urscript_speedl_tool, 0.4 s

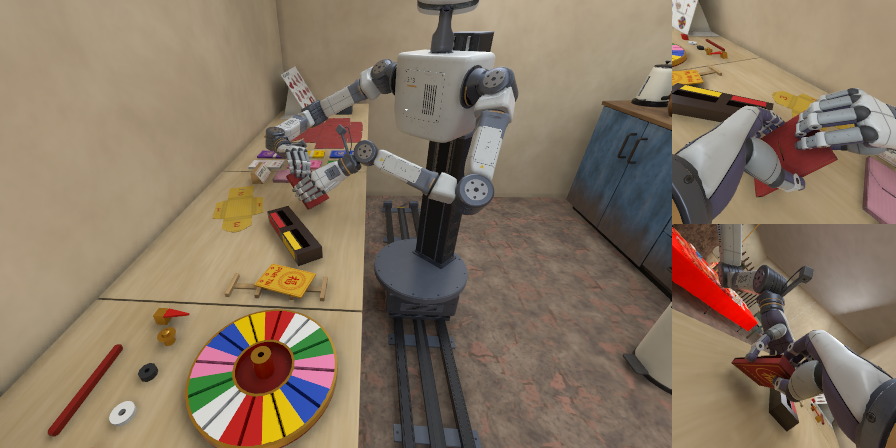R -123 428 966, 22 71 -67, 56 -65 -51, 11, tips 16 32 124, 21 58 125, 4 58 125, -13 56 122, -28 56 110. L -107 450 942, -57 64 52, 68 0 74, 87, tips 15 4 124, 21 -98 126, 4 -98 125, -12 -98 121, -28 -95 107. Base. Camera 525, -2 54 84, 100 4 0

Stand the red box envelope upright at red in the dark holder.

speedl(in_tool([0.000, 0.000, 0.000, 0.00, 0.00, 0.00]), a=5) # right
rq_move(255) # right
set_thumb([0.000, 0.000, 0.000]) # right
set_index([0.000, 0.000, 0.000]) # right
set_middle([0.000, 0.000, 0.000]) # right
set_ring([0.000, 0.000, 0.000]) # right
set_little([0.000, 0.000, 0.000]) # right
speedl(in_tool([0.000, 0.000, 0.000, 0.00, 0.00, 0.00]), a=5) # left
rq_move(0) # left
set_thumb([0.000, 0.025, -0.003]) # left
set_index([0.000, -0.019, -0.002]) # left
set_middle([0.000, -0.017, 0.000]) # left
set_ring([0.000, -0.019, 0.000]) # left
set_little([0.001, -0.024, -0.009]) # left
set_base([0.000, 0.000, 0.000])
